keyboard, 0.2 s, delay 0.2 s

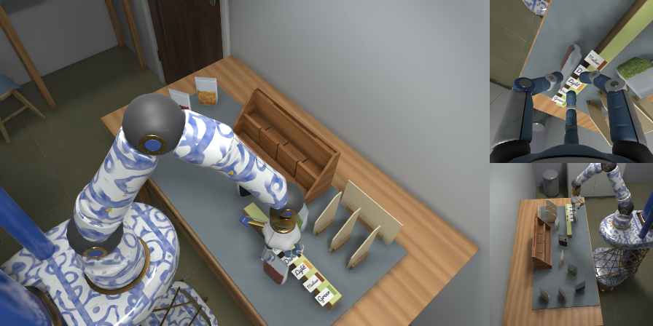R 83 910 415, 0 100 0, 72 0 69, 31, tips 0 -24 146, 20 11 147, -21 12 146. Base. Camera 1078, 0 79 61, 100 0 0

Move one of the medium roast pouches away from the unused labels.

> f8 q1 x5 thumb 0 5 0 index -4 -2 0 middle 4 -2 0
